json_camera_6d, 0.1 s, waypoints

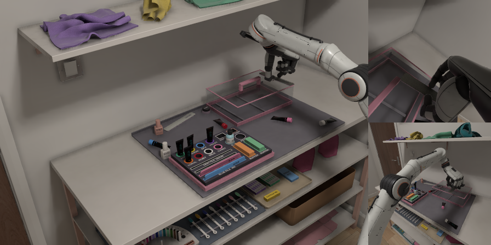R 389 -181 1748, 2 85 52, 79 -33 51, 10, tips 25 44 154, 25 87 156, 9 64 89, -14 61 80, -31 60 72. Base. Camera 931, -5 -85 -52
{"arm": {"position": [0.389, -0.181, 1.748], "rotation": [-0.608, -0.402, 0.685, 0.794, -0.334, 0.508], "gripper": 0.010, "thumb": [0.025, 0.044, 0.154], "index": [0.025, 0.087, 0.156], "middle": [0.009, 0.064, 0.089], "ring": [-0.014, 0.061, 0.080], "little": [-0.031, 0.060, 0.072]}, "base": [0.000, 0.000, 0.000]}

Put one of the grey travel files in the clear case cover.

{"arm": {"position": [0.405, -0.148, 1.776], "rotation": [-0.594, -0.398, 0.700, 0.804, -0.336, 0.491], "gripper": 0.000, "thumb": [0.025, 0.051, 0.152], "index": [0.026, 0.080, 0.154], "middle": [0.009, 0.064, 0.089], "ring": [-0.014, 0.061, 0.079], "little": [-0.031, 0.059, 0.072]}, "base": [-0.001, -0.001, 0.000]}
